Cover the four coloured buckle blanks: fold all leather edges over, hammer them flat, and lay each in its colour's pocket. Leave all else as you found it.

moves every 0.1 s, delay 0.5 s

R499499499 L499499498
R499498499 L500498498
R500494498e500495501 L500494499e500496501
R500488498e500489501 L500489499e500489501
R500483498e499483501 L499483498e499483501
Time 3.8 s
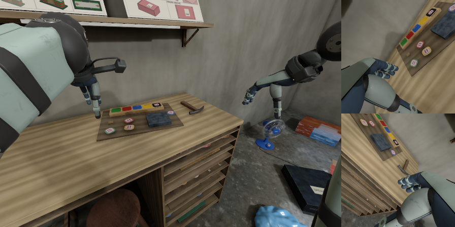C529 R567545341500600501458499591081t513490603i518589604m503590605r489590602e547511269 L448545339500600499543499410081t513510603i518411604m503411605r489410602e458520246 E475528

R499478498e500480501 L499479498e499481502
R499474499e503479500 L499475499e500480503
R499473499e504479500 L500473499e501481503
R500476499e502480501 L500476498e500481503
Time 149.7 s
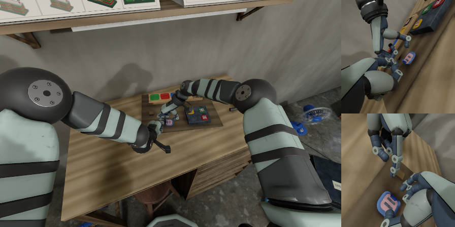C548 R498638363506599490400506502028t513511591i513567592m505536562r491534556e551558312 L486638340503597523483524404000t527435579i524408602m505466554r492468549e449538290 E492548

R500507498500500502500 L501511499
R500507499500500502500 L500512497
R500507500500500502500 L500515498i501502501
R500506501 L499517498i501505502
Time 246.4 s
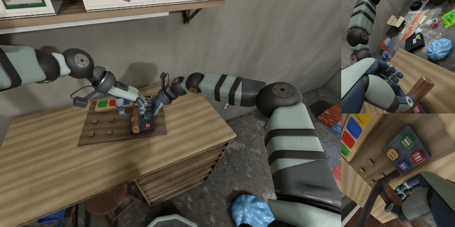C548 R466603351401500486500600500016t513525604i516553605m503553604r489553602e566559312 L469593328501599489402498481040t513487604i518435606m503434605r490434602e430516267 E492548

L500526498505500501500
L500522499505500501500
L500517499504500501500
L500509498
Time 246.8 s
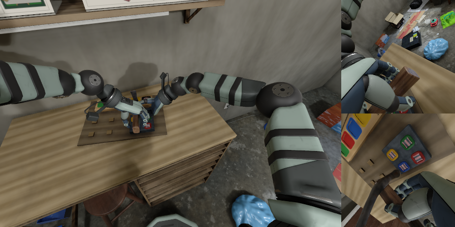C548 R466603351401500486500600500016t513525604i516553605m503553604r489553602e566559311 L469607326500599490402498480040t513487604i518435606m503434605r490434602e433519272 E492548

L500503498501500500500
hold
hold
hold
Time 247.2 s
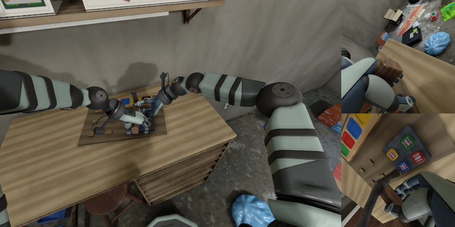C548 R466604351401500486500600500016t511525604i516553605m503554604r489554603e566559311 L469617326498600497402498480040t513487604i518435606m503434605r490434602e436521275 E492548

Lt500502501i499497501m500504499r500501499
Rt506533484i500476489r500493498 Lt500509501i498490501m500517490r500512495
Lt500516500i496482499m501527473r501526481
Lt501517499i496481498m502523465r502529465
Ri498479490 Li497488498m501513471r502520463
Lt500508499i498493498m501502485r501507474
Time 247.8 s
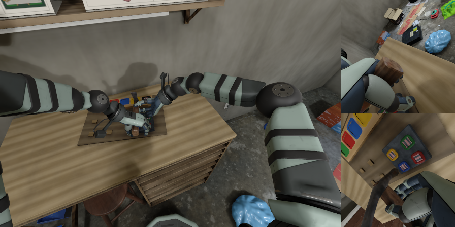C548 R466603351401500486500600500016t510525604i516553605m503554604r489555603e566559311 L469618326498600498402498480040t513487604i518434606m503434605r490434602e436521275 E492548

Lt499507498m500502494
Rt505534483i495482492 Lt500506498m500501498
Lt500505498m500501497r500500493
Rt506534483i496480491 Lt500499500i500504501m500499496r500499490
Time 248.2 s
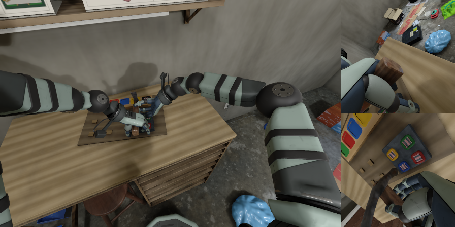C548 R466603351401500486500600500016t511525604i519552605m503554604r489555603e566559311 L469618326498600497402498480052t513503605i514415605m505462575r491464576e436522275 E492548

Ri499477490 Lt500497501i500509500r500499492
Li500510498
Rt507534483i498478490 Lt500497501i500508495m500500498
Ri496480491 Lt500498501i500505494
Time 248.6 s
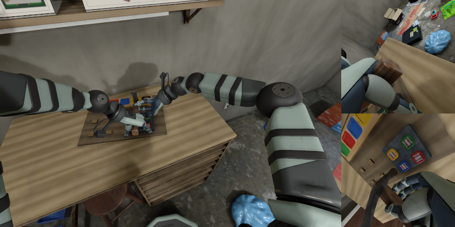C548 R466603351401500486500600500016t511525604i519553605m503554604r489555603e566559311 L469618326498600497402498480062t513512603i513411604m505464566r491467563e436522276 E492548

Li500504494
Ri499477489 Li500504494
Rt507534483i496479491 Li500504494
Li500504495
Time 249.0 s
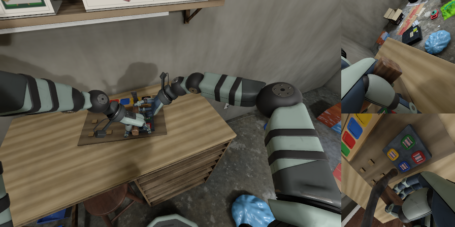C548 R466603351401500486500600500016t512525604i521552605m503554604r489555603e566559311 L469618326498600497402498480056t513511603i513421603m505463565r491467562e435522276 E492548

Li500505497
Li500505499
hold
Li501505500
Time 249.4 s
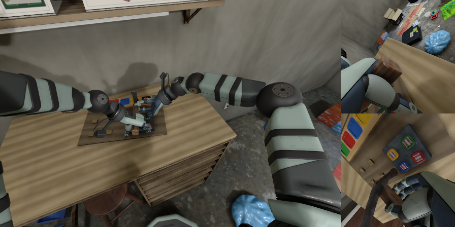C548 R466603351401500486500600500016t512525604i520553605m503554604r489555603e566559311 L469618326498600497402498480051t513509604i513428594m505464565r492467562e435522276 E492548

Li501505500
Li501505500
Li501505500
Rt508534483i496478490r501492497 Li500505500
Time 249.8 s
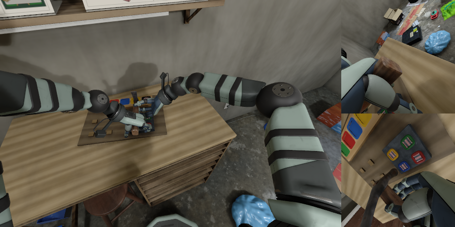C548 R466603351401500486500600500016t512525604i520553606m503554604r489555603e566559311 L469618326498600497402498480048t513509604i513434592m505464565r492467562e435522276 E492548

Li500505500
Li500505500
Li501505500
Li501505500
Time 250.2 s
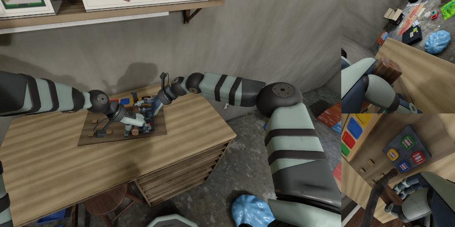C548 R466603351401500486500600500016t512525604i520553606m503554604r489555603e566559311 L469618326498600497402498480046t513509604i514439592m505464565r492467562e435522276 E492548

Li501505500
Li500505500
Li500505500
Li500505500
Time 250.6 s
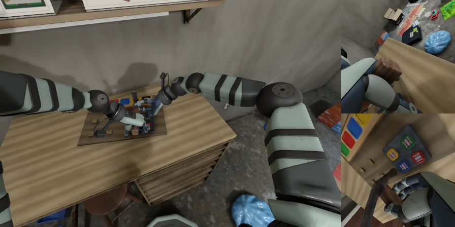C548 R466603351401500486500600500016t513524604i522552605m503554604r489554603e566559311 L469618326498600497402498480043t513509604i514444592m505464565r492467562e435522276 E492548

Li501505500
Li501505499
Rt508534483i495477489 Lt500491502i501503498
Lt500477503i501508494m500501497
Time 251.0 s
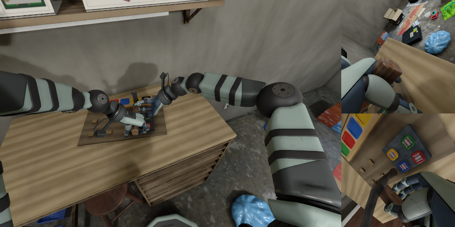C548 R466603351401500486500600500016t513524604i522552605m503554604r489554603e566559311 L469618326499600497402498480040t513509604i515450592m505464565r491467562e435522276 E492548

Lt501463501i503513489
Lt502459497i502514488
Li502508495
Lt503479490i502507498
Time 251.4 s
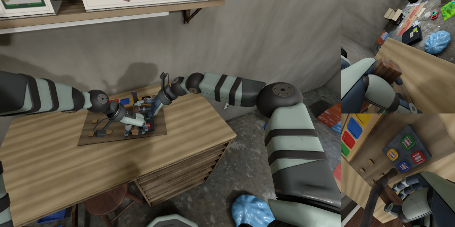C548 R466603351401500486500600500016t513524604i522552605m503554604r489554603e566559311 L469618326499600496402498480037t513509604i516456592m505464565r491467562e435522276 E492548

Lt503487488i501504501
Lt502491490
Lt501496494i500503499r500500493
Lt502490481i500502500
